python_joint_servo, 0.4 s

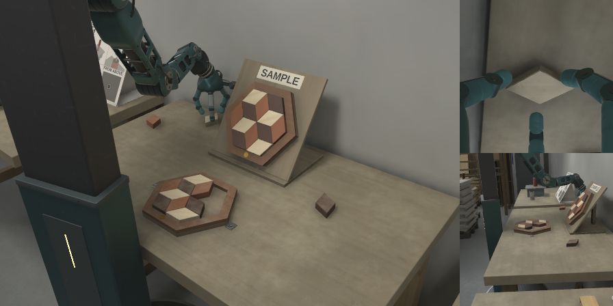R joints -9 27 67 -28 -64 -134, 587 35 38, 0 0 -100, -86 52 0, 64, tips 0 -40 153, 35 20 153, -35 20 153. Torso joints 787. Base. Camera -704 -698 747, 76 40 -51, 44 -90 -4
arm.servo_j([-0.160, 0.479, 1.165, -0.482, -1.124, -2.345])
arm.gripper.move(0.064)
arm.move_thumb(0.000, -0.040, 0.153)
arm.move_index(0.035, 0.020, 0.153)
arm.move_middle(-0.035, 0.020, 0.153)
torso.move(0.787)
base.move(0.000, 0.000, 0.000)

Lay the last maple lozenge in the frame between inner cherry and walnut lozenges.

arm.servo_j([-0.162, 0.466, 1.132, -0.490, -1.080, -2.326])
arm.gripper.move(0.046)
arm.move_thumb(0.000, -0.032, 0.153)
arm.move_index(0.026, 0.015, 0.153)
arm.move_middle(-0.027, 0.015, 0.153)
